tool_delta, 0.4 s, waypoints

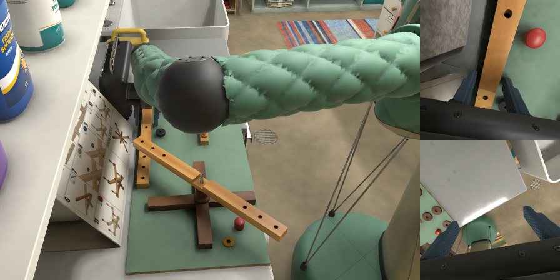R -5 500 1392, 0 100 0, 24 0 97, 110. L -185 741 936, -10 100 -1, 99 10 8, 45. Camera 769, 0 66 75, 100 -1 0

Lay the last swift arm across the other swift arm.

R500500500500500500500 L500500501500500500460
